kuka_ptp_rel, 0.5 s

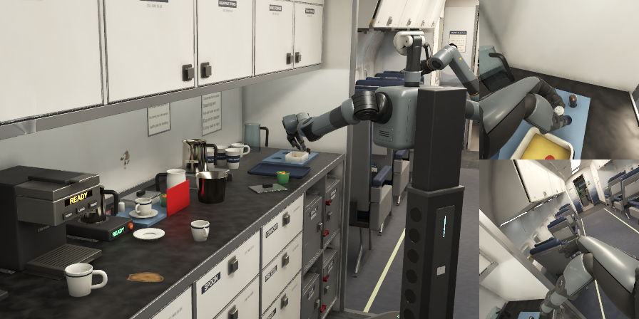R joints -8 70 74 143 -103 95 -66, 371 -298 462, 81 43 -40, 46 -89 -2, 96, tips 17 -13 122, 29 106 123, 6 107 125, -18 107 121. L joints 58 24 -43 57 70 -45 24, 753 17 57, -11 -53 -84, -97 22 -1, 15, tips 16 -31 124, 25 -61 125, 6 -64 124, -14 -42 56. Torso joints 729. Base. Camera -1722 1887 664, 84 -50 -21, -51 -86 0

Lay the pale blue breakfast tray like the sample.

L: PTP_REL {A1 -0.10, A2 -1.16, A3 -0.60, A4 -0.50, A5 -0.98, A6 0.87, A7 0.80}
L: GRIP(0.0)
